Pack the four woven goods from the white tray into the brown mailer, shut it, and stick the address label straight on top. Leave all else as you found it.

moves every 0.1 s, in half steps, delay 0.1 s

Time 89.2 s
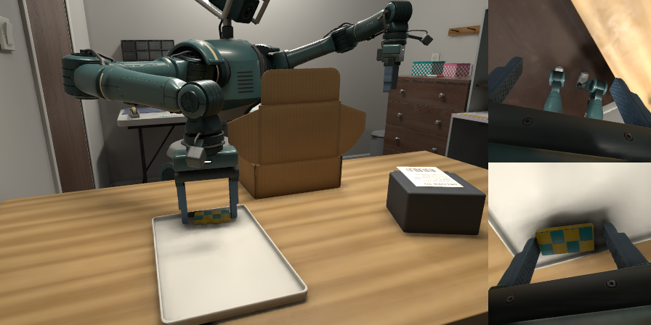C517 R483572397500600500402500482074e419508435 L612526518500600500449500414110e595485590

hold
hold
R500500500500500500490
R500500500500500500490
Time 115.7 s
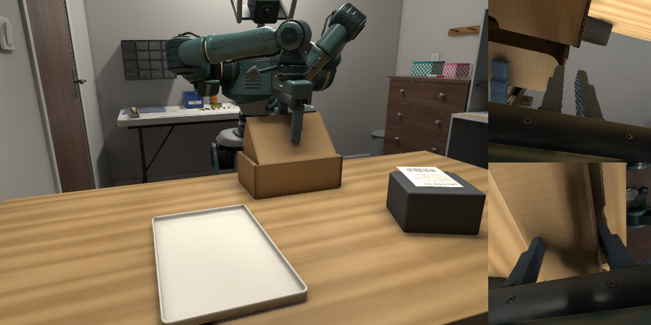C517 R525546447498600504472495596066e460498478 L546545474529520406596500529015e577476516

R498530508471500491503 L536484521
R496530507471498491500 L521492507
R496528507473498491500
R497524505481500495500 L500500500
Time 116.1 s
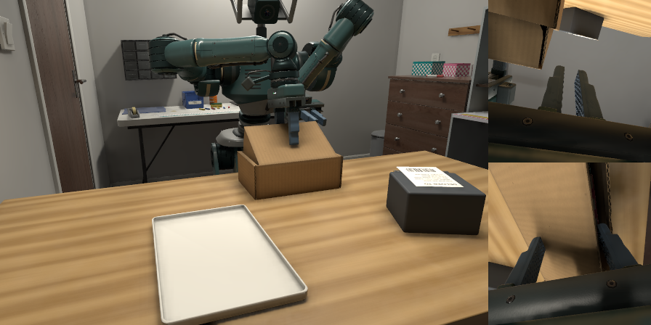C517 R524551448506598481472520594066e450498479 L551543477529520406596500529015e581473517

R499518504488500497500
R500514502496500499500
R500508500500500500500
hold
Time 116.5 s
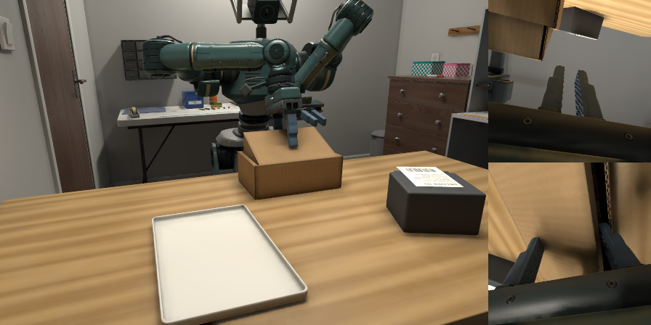C517 R524552449507596475473526593070e448499480 L551543477529519406596500529015e581473517

hold
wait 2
R500506502508500502503
R499504504516500504517
R498504510523500508500
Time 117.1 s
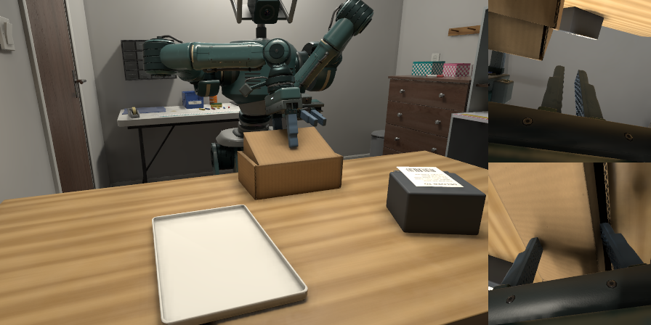C517 R524552449506598479473522594082e449499479 L551543477529520406596500529015e581473517

R496502516525500508511
R496504516519500505500
R495510511510500502500
R496518509506500501500
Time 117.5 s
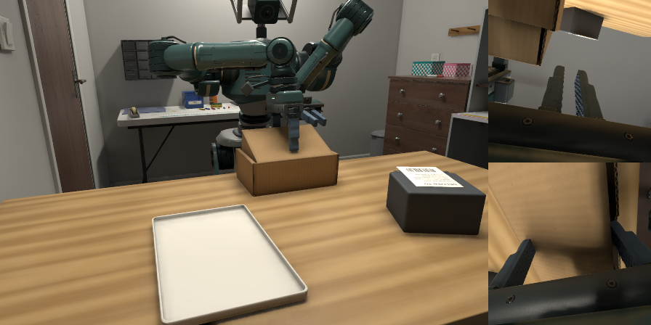C517 R524553452503600492472509596093e451500479 L551542477529520406596500529015e581473517

R496526507
R497530505
R497532503505500503500
R497532503
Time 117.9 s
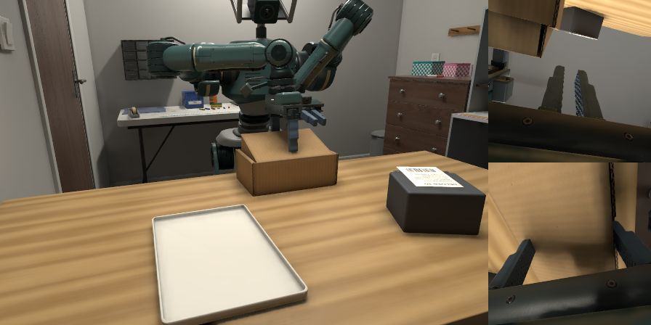C517 R523554452503600491472510596093e451500479 L551542477529519406596500529015e581473517

hold
hold
R498522501505498503503
R500512502
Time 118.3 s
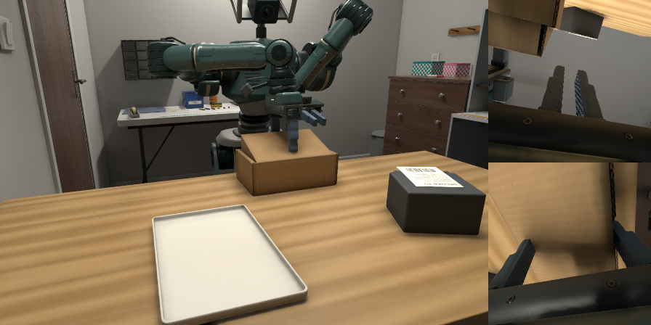C517 R523554452503600491472509596094e451500479 L551543477529519406596500529015e581473517

R500502502504498501500
R499492504500498500500
R498488510
R494488515
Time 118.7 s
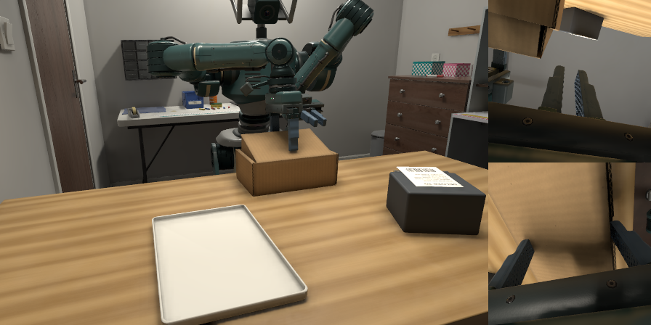C517 R523552453503600491471509595096e450500479 L551543477529520406596500529015e581473517

R494492517
R496494517
R497498512498498500500
hold
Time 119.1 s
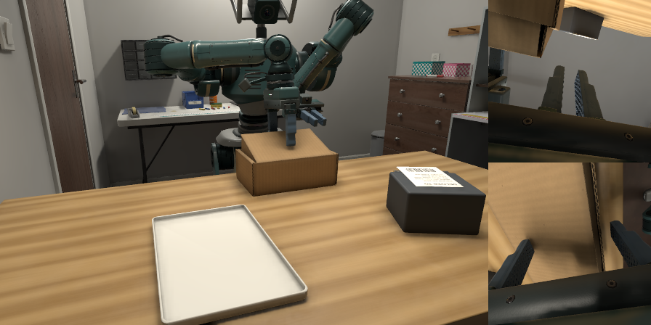C517 R522551457503600491471510595096e448499480 L551543477529520406596500529015e581473517

R500500498500500500500
R500500498
R500500500
hold
R500508502502500500500
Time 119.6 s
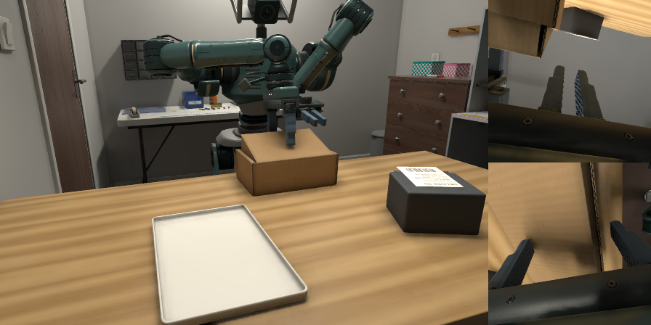C517 R522551457503600491471509595096e448499480 L551543477529520406596500529015e581473517

R499516504504500501500
R499520504
R500522502504500501500
R500524502
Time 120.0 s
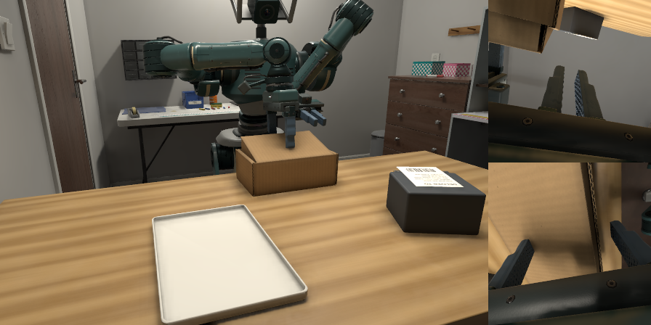C517 R522554457503600492471508595096e448500479 L551542477529519406596500529015e581473517

R500522500
R500520500
R500518500
hold
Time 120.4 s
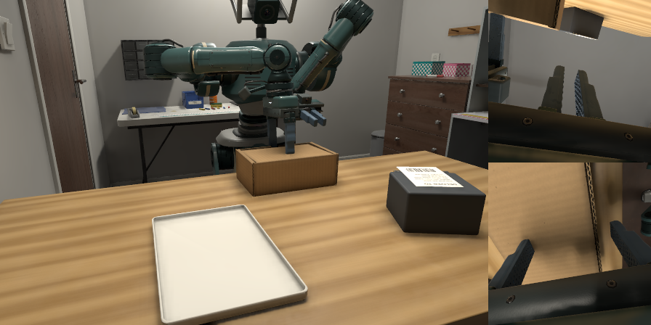C517 R522556457502600492471508595096e448501479 L551542477529519406596500529015e581473517

hold
R500492500 L508500492505504497500
R496470499504500501489 L518500486510508492503
R486446490503506495500 L529498483516512485500
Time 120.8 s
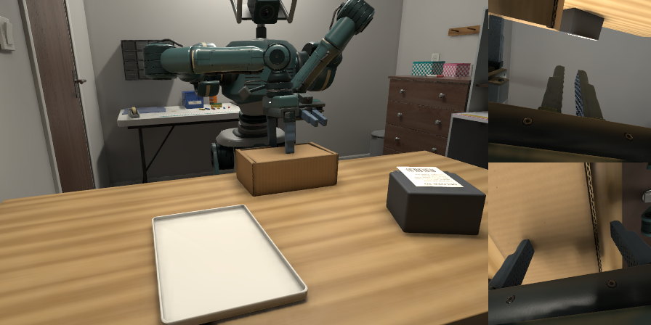C517 R522554457502600493471507595095e448500479 L553543475527522406596497527018e584471519

R471438483505514489474 L534498480521514481500
R457456475505520481500 L537498474524516479500
R448480468506524477476 L539500475526518480500
R443492465506526477500e428508525 L541498475526518480500
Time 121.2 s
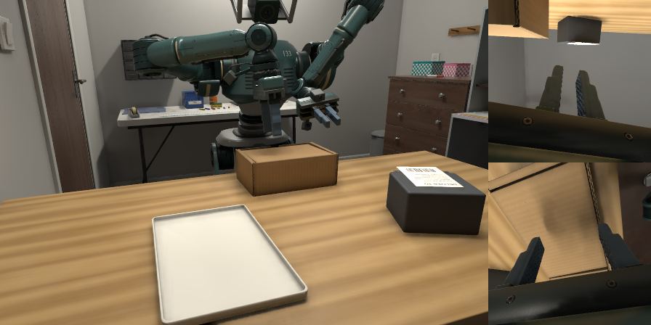C517 R513544452514599495485507599060e437500483 L560542470520534408597479513018e594463527

R443492463504528476476 L541498475524518477503e556480541
R443490463504528476500 L542498473522518477500e563494536
R445492466504526476477 L540500473520518478500e556500532
R445494464504526476500 L540500471518520476500e547500528
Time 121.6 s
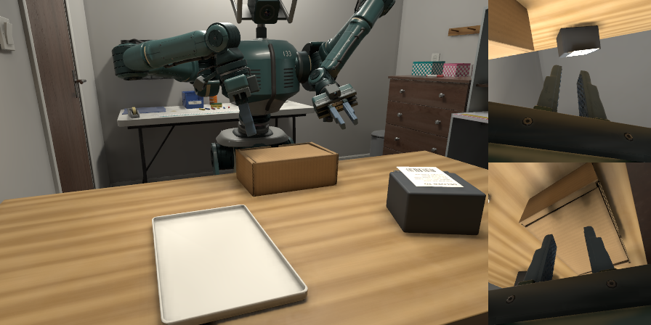C517 R501542444531595494506505600027e423502489 L569542464515546413592462495021e606460535

R447494466504524476487 L538500470517520473500e537504524
R457494473504520483500 L539502468515520473500e533508518
R471496483503514488500 L537504466511522472503e530510514
R488498491 L535504466507524473500e527514507
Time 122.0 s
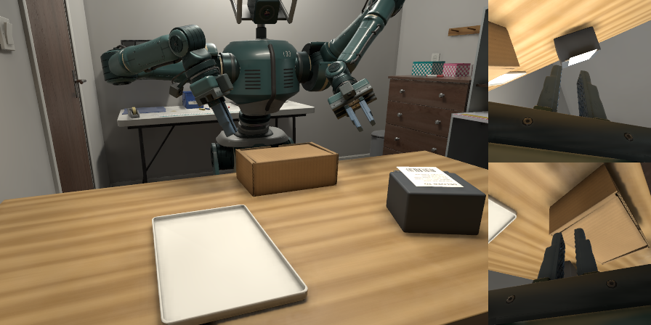C517 R492541439542590491522500598014e415505494 L577542457511553416581446477022e613461539

R497500497500502498500 L535506466505524472504e526518504
L533506465503524472500e526522502
L530506464499524473500e527526500
L529508466497524472500e527530499
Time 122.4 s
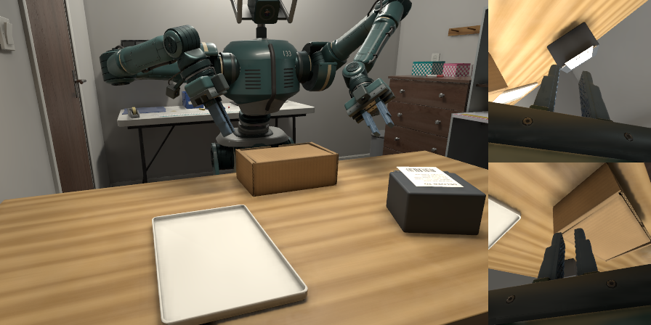C517 R491541438543590490523500597014e415505494 L584543450507553415563432463026e618466539

L529508466497524472500e525532498
L526508463496524474500e525532498
L520510462496526474500e520534495
L512512460496526474500e513534489
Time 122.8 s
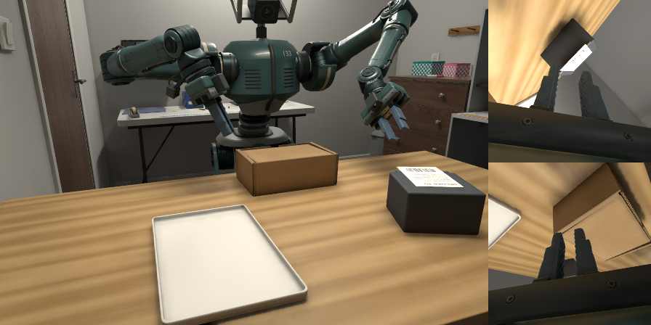C517 R491541439543590490523500597014e415505494 L590545442501550413540420455026e623473539

L504516458496524474503e507536481
L497520454497524472500e500538475
L489524452497524472500e499546473
L485526453496524474500e500552473
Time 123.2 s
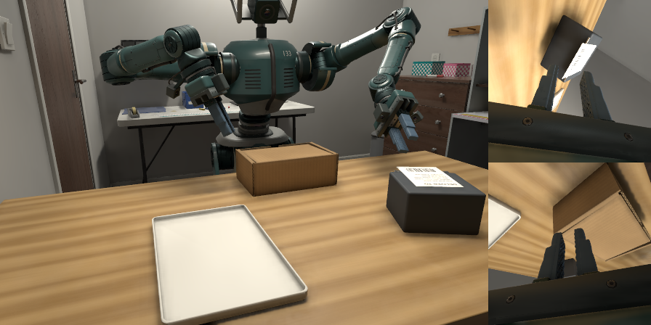C517 R491541439543590490523500597014e415505494 L589550432495548412514413452029e624481534

L486524455496524476500e498548475
L490518465497518481500e495536480
L494512476499512487500e495526486
L497506489500506494500e498512493
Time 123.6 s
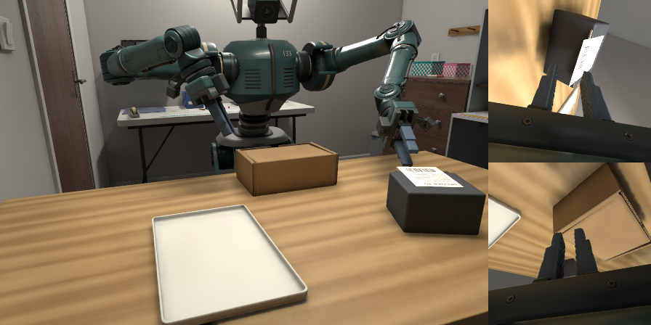C517 R491541439543590490522500597014e415505494 L587554424490547412495412453029e623489529

hold
hold
hold
L497498487
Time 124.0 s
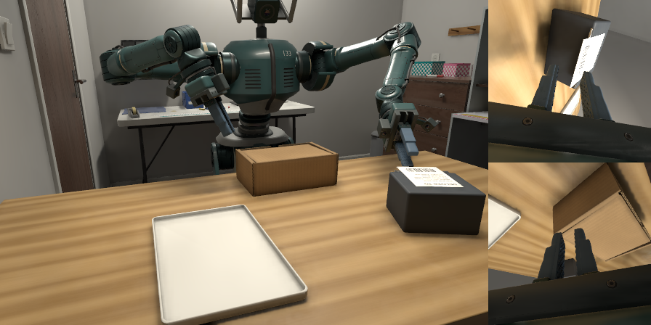C517 R491541439543590490522500597014e415504494 L587554424489547412494412453029e623490529

L495498472e489514487
L495498464e486522482
L497500464e482518481
L496498466e480514481
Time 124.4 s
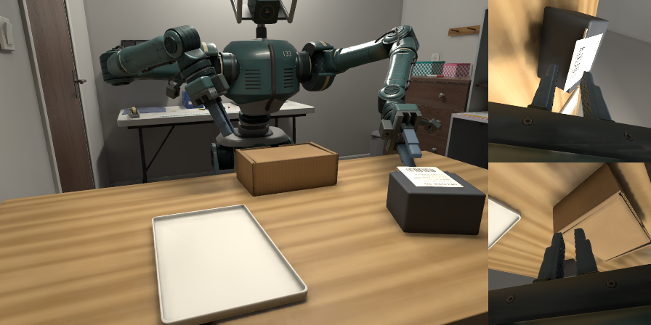C517 R491541439543590490523500597014e415505494 L586554417489547412494412453029e619493525

L497498472500500500493
L497498487
L500496500500500500482
L500490506e511502507
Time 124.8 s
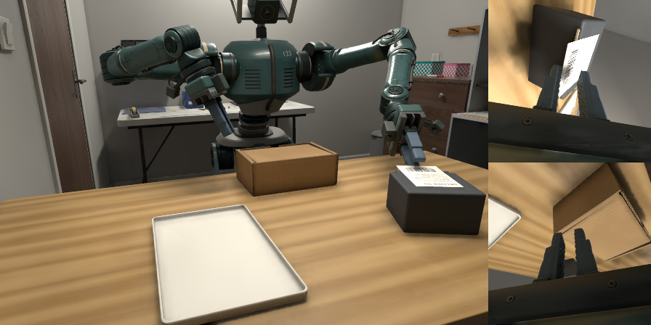C517 R491541438543590490523500597014e415505494 L585553413489547413494412453013e617493524

L502488507500500500495
L500492506
L501494504
Le507506504
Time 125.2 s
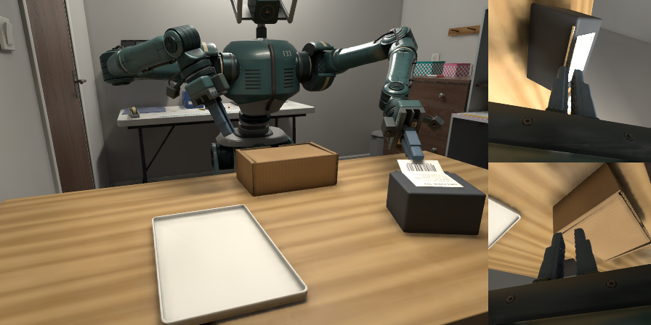C517 R491541439543590490522500597014e415505494 L585551415489547413494412453006e619493525

L500498500
hold
L500500500498500500494
hold
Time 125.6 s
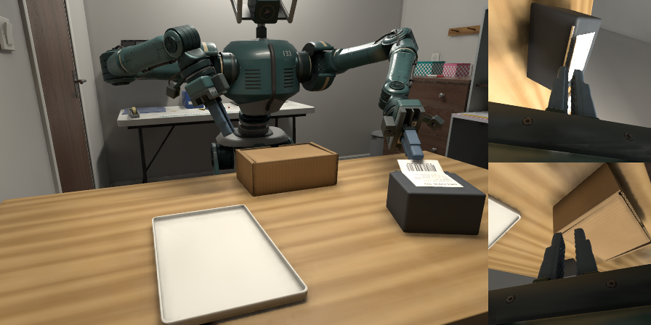C517 R491541439543590490522500597014e415505494 L585551415489547412494412454002e620494525

hold
hold
hold
hold
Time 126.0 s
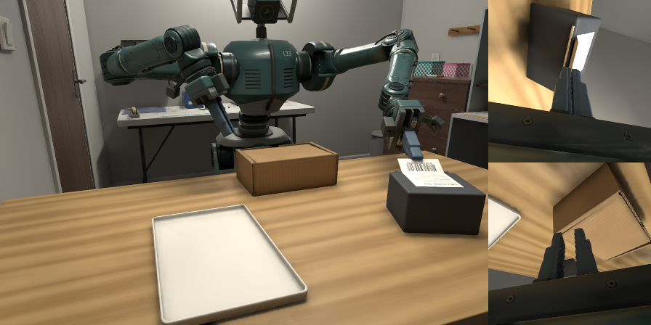C517 R491541439543590490523500597014e415505494 L585551415489547412494411454000e620494525

L500482506
L503462513500502500500
L502438525500506500500
L500428533502512500500
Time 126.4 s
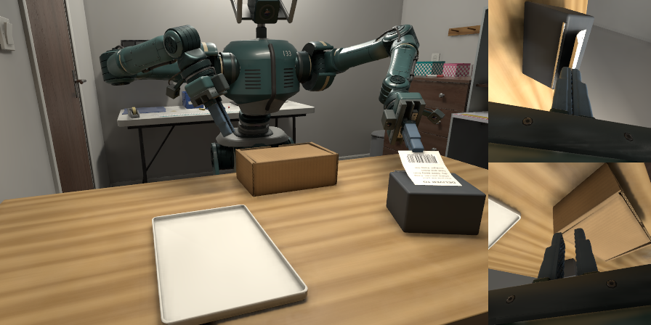C517 R491541439543590490522500597014e415505494 L586544418487546412493411454000e621488529

L486430540502520500500
L470442544500528500500
L452466542500534500500
L439488536500536500500
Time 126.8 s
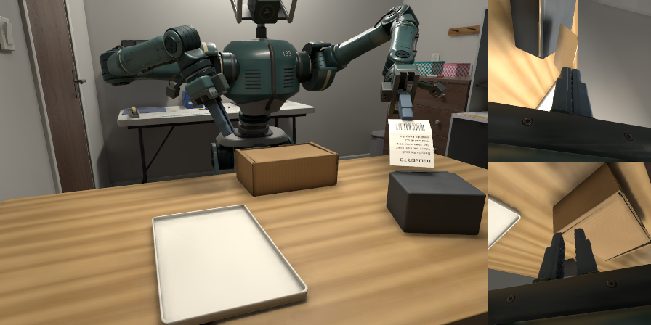C517 R491541439543590490522500597014e415505494 L580532427471547416485412456000e622475536

L432500533500536500500
L432502533500536500500
L432502533500536500500
L432502533500536500500
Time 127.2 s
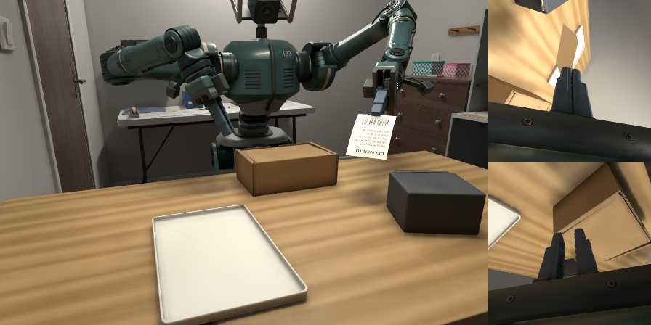C517 R491541439543590490523500597014e415505494 L566532434450547427474412462000e620472536

L433504531500536500500
L432504533500536500500
L432504533500536500500
L432502533500536500500
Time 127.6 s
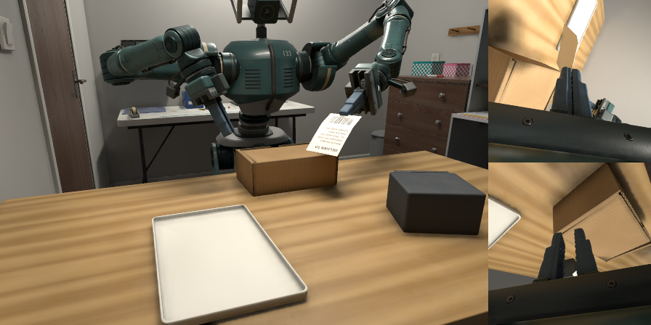C517 R491541439543590490523500597014e415505494 L551532441433547443464412470000e615471533

L432502533500536500500
L434502533500534500500
L435502531500534500500
L439502528500532500500
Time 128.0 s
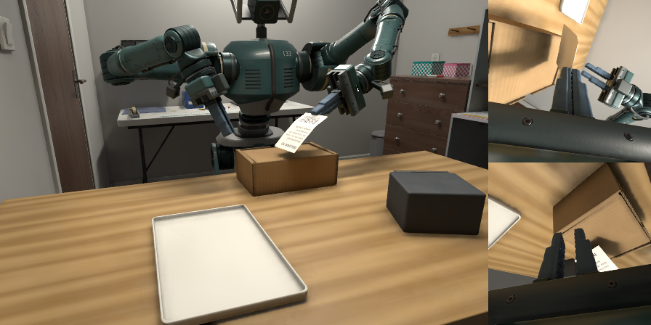C517 R491541439543590490523500597014e415505494 L537533448420547462458412480000e609471528

L453502523500526500500
L469502517500518500500
L484500508
L495500503500502500500
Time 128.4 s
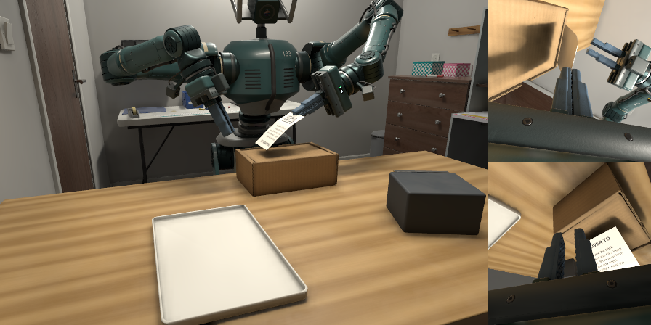C517 R491541439543590490522500597014e415505494 L529533452416547474455412486000e605472525

hold
hold
R517504506 L504516499
R540508514 L509532498e512524493
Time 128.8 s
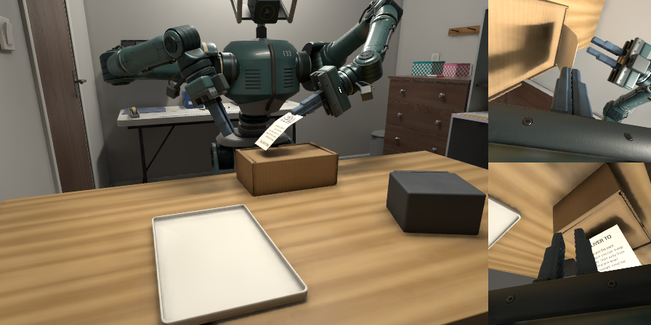C517 R493541439543590490523500597014e415505494 L529534452416547474455412487000e605472525

R565514520 L516538500e516528494
R580518526 L520536503e517524496
R583524529 L519536507500502500500e515522498
R576530525 L517534506e513522497
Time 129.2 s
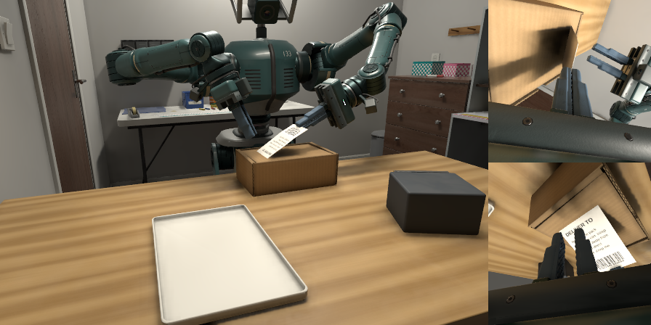C517 R508545444542590490522500597014e423505489 L533542452415547474455412487000e609478524

R553532517 L514534503e511522497
R533530510 L510530502e509520496
R513520505 L504526501e505518495
L502522500
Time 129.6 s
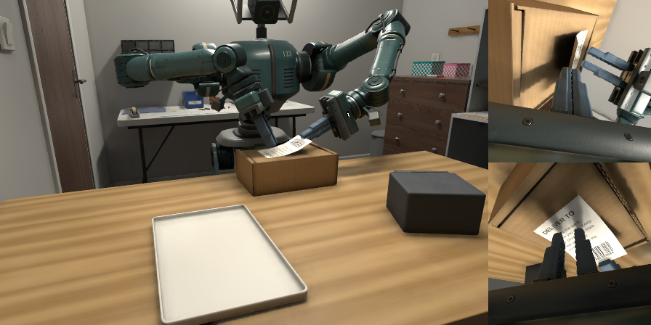C517 R517551447542590490523500597014e427507486 L535549453415547474455412487000e611482523

R500508500
R498516500
R498518500 L500500500
R500516500
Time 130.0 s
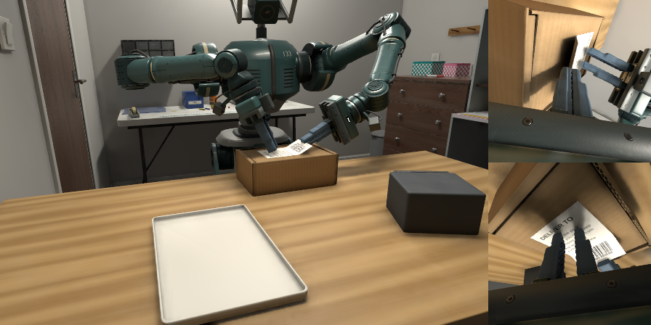C517 R516554447543590490523500597014e427508486 L535550453415547474455412487000e611483523

hold
R500510500
hold
hold
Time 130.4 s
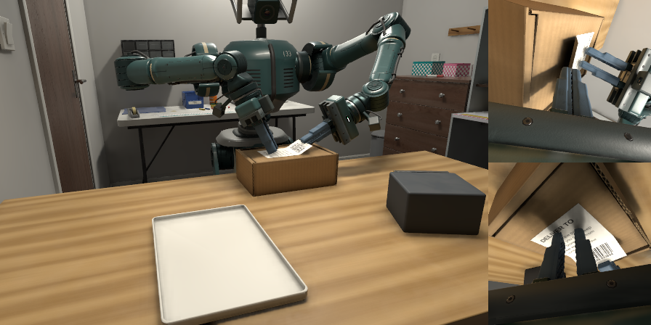C517 R517554447543590490523500597014e427508486 L535550453415547474455412487000e611483523

L500500500502500500510
L500500500502500500507
L500500500502500500509
hold
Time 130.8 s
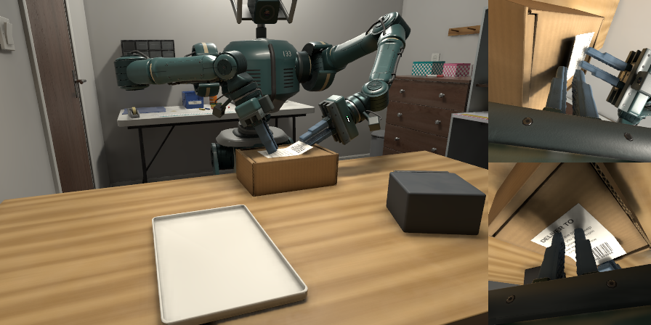C517 R517554447543590490523500597014e427508486 L535550453415547474455412487005e611483523

L508496502
L519490505
L534480511
L544468513
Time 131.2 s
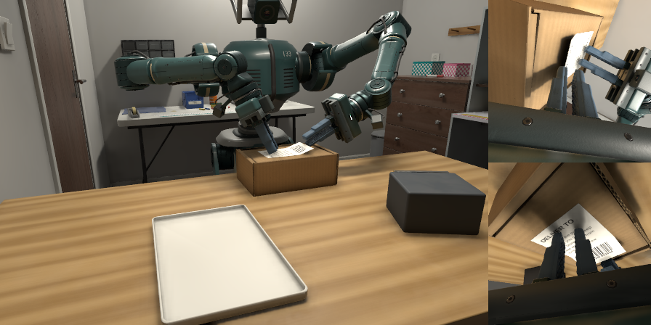C517 R517554447543590490523500597014e427508486 L539548454415547474455412486008e613481525

R502502500 L554460516500500500517
R506486501 L562452517
R523478506 L560452517500500500534
R548486514 L549456516
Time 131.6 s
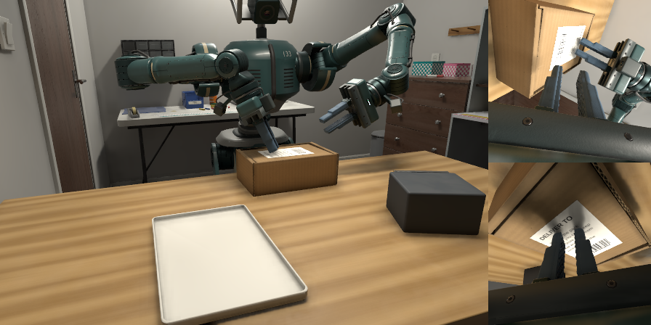C517 R519552447543590490523500597014e429507485 L551538458415547474455412487028e619474533

R549506516 L544464513500500500534
R529522509 L540466512
R512514503 L533472510500500500523
R511488505 L523478508
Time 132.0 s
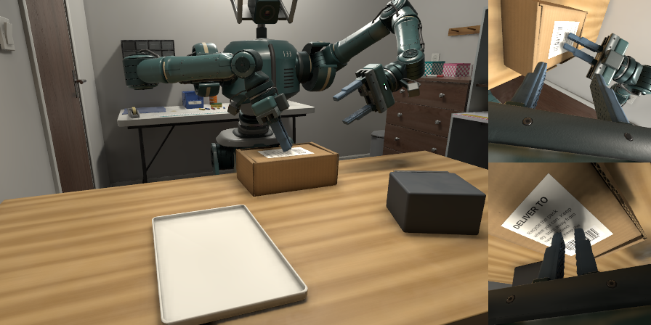C517 R526554449542590490523500597014e434508483 L560531460416547474455412487064e622470539

R527478509 L515488506
R548490516
R546510516
R527522509
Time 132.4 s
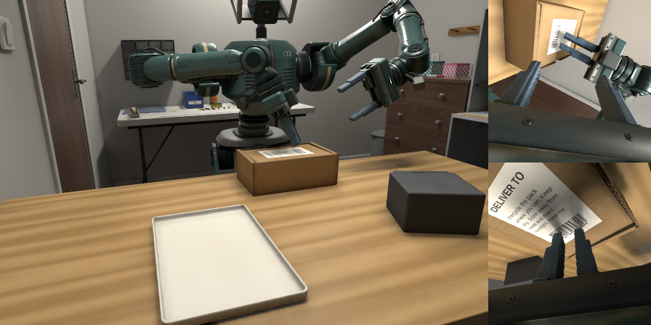C517 R534552452542590490522500597014e440507481 L562529461416547474455412487069e623470541

R508520502
R500512500
hold
hold
hold
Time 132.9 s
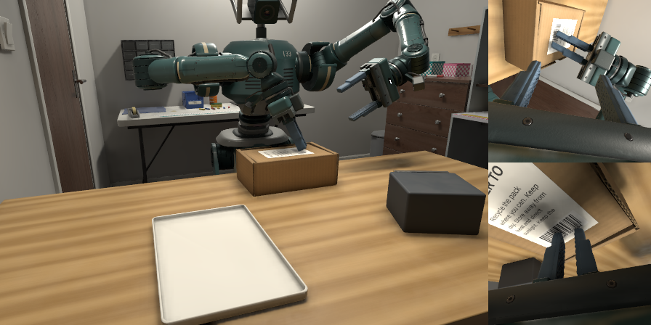C517 R535554452543590490523500597014e441508481 L562529461416547474455412487069e623470541

hold
L500500498e504506499
L501500496
hold
hold
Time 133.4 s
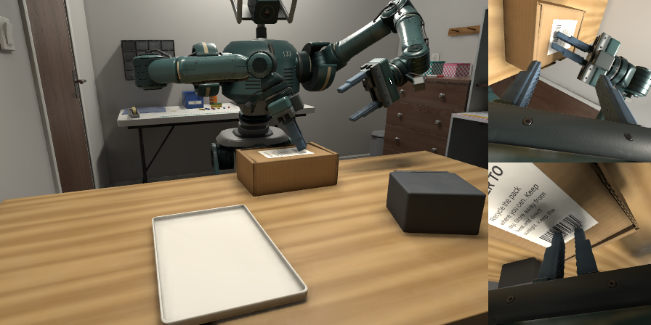C517 R535554452543590490523500597014e440508481 L562529461416547474455412487069e624470541

hold
R498486500
R494464499502500500511
R475440500 L500500500
R448432501500500500526
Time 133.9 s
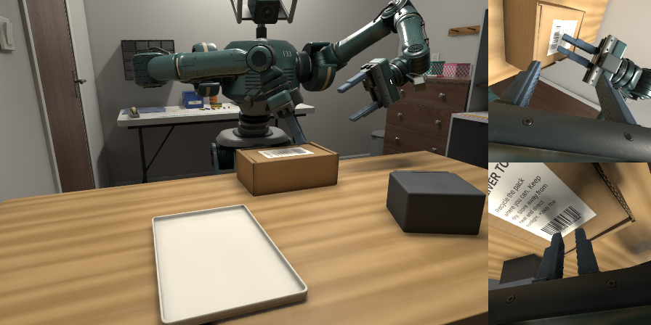C517 R533547452543590490523500597025e439505481 L562530461416547474455412487069e624470541

R426436500
R415448501500498500524e435476531
R411452502e431482536
R409450502500500500523
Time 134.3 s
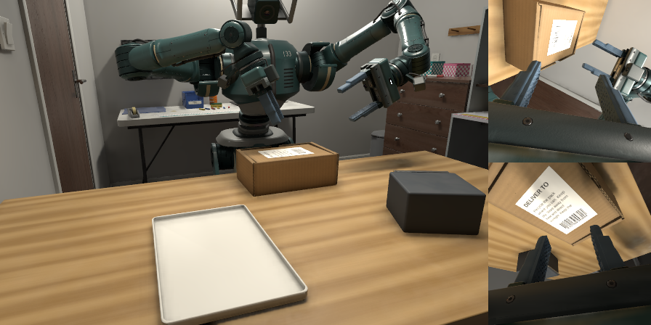C517 R515535453543590490522500598057e425500488 L562530461415547474455412487069e624471541

R411452501
R418456500500500500514
R436466501
R454476501
